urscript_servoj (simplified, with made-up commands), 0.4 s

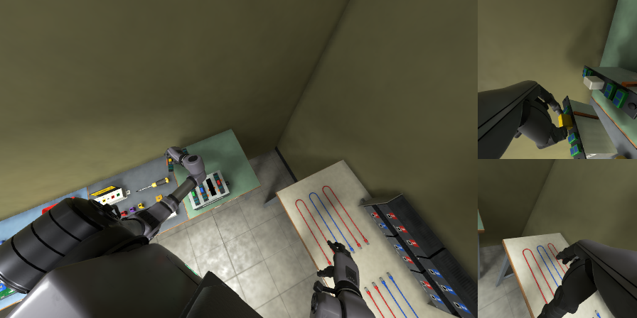R joints -38 22 142 6 -65 18, 284 -312 1120, 0 0 -100, 100 0 0, 96, tips 15 -12 123, 26 105 124, 5 106 125, -16 106 122, -40 102 103. L joints -12 12 80 -54 -85 55, 249 519 999, -58 53 -62, -58 -80 -15, 9, tips 15 -29 124, 22 -63 125, 5 -45 63, -12 -42 56, -28 -40 51. Torso joints 722. Base. Camera 206 32 1809, 30 21 -93, 57 -82 0
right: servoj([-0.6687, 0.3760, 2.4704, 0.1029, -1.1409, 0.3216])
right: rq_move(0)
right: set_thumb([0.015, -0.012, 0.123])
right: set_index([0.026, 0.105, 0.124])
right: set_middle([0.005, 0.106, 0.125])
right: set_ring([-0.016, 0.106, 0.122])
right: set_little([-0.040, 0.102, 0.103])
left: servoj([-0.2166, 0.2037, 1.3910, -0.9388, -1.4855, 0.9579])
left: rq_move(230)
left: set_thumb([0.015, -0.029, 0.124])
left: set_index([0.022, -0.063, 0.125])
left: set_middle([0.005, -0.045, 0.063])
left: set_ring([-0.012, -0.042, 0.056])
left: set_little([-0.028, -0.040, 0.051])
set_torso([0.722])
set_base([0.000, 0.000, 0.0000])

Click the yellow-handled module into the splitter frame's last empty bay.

right: servoj([-0.6679, 0.3743, 2.4701, 0.1028, -1.1415, 0.3200])
left: servoj([-0.2752, 0.2101, 1.5017, -0.9478, -1.4481, 0.8927])
left: rq_move(255)
left: set_thumb([0.017, -0.042, 0.121])
left: set_index([0.021, -0.052, 0.122])
left: set_little([-0.027, -0.040, 0.051])
set_base([0.000, 0.000, -0.0001])
